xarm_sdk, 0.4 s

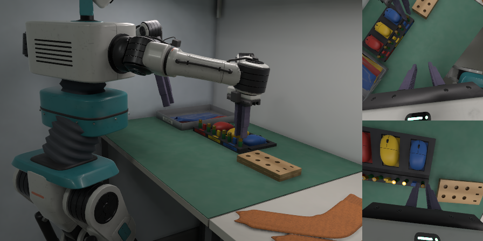R 420 -393 69, 0 0 -100, -42 -91 0, 22. L 286 -164 177, 8 -25 -97, -94 -34 1, 39. Base. Camera -759 -920 474, 80 53 -27, 56 -83 2
right.set_servo_cartesian([420.0, -393.4, 68.6, 179.9, -0.2, -25.1])
right.set_gripper_position(149)
left.set_servo_cartesian([285.7, -163.7, 176.7, 179.7, -15.1, -70.2])
left.set_gripper_position(260)
base.move(0.0, 0.0, 0.0)

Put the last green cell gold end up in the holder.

right.set_servo_cartesian([407.7, -402.5, 119.3, 179.8, -4.6, -23.5])
right.set_gripper_position(249)
left.set_servo_cartesian([286.0, -163.7, 176.7, 179.7, -15.2, -70.2])
base.move(-0.2, 0.0, 0.0)
